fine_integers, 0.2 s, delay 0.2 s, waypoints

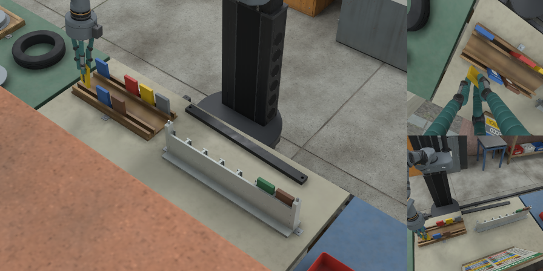R 689 -132 954, 13 -3 -99, -95 27 -14, 19. Base. Camera 1599 1199 2254, -52 -45 -73, -65 76 -2
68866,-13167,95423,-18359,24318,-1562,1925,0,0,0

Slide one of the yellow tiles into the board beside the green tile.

69099,-10348,100423,-10183,26657,-2338,1231,0,38,1
